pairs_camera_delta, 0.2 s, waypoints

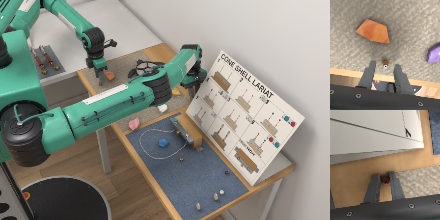R 131 -52 1504, 13 85 51, -86 35 -37, 19. L -290 -143 1552, 0 72 70, 50 60 -62, 36. Base. Camera 1025, 1 -72 -70

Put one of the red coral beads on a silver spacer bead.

R: position x=-1 y=-1 z=+0 rotation rx=+0.0 ry=-0.4 rz=-0.3 grip=-19 | L: rotation rx=-0.2 ry=+0.1 rz=+0.1 | base forward=+0 left=+0 turn_left=+0.0
